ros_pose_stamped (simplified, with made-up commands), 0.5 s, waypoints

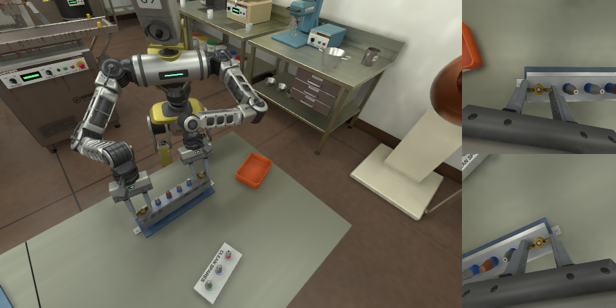R 564 -200 98, 33 6 -94, 18 -98 0, 39. L 477 16 98, 33 6 -94, 17 -98 0, 39. Base. Camera 975 -59 741, -64 24 -73, 32 95 4
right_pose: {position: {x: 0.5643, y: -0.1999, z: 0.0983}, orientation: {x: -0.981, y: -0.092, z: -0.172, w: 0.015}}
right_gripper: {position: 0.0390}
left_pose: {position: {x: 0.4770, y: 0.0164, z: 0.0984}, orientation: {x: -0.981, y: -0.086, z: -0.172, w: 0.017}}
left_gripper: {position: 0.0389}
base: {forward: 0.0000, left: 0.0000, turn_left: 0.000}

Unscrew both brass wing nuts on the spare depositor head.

right_pose: {position: {x: 0.5652, y: -0.1999, z: 0.0983}, orientation: {x: -0.957, y: -0.234, z: -0.168, w: 0.040}}
right_gripper: {position: 0.0330}
left_pose: {position: {x: 0.4773, y: 0.0157, z: 0.0994}, orientation: {x: -0.959, y: -0.226, z: -0.168, w: 0.042}}
left_gripper: {position: 0.0328}
base: {forward: -0.0002, left: 0.0000, turn_left: 0.000}
